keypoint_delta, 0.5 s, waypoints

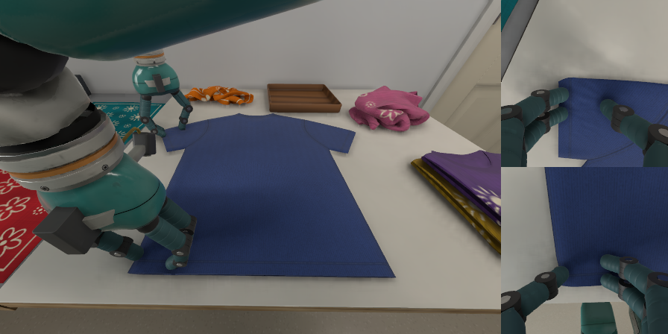R -123 231 98, 0 100 0, 100 0 1, 33, tips 0 -26 145, 12 25 146, -12 25 146. L -204 232 411, -2 100 0, 86 1 50, 33, tips 0 25 145, 12 -25 146, -12 -25 146. Base. Head 0 42. Camera 1050, 0 67 74, 100 0 0

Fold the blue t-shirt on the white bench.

R504501501533500501466500500t500522494i500481496m500481496 L502502502472499483530500517t500480495i500518496m500518497 B500500500 E499500
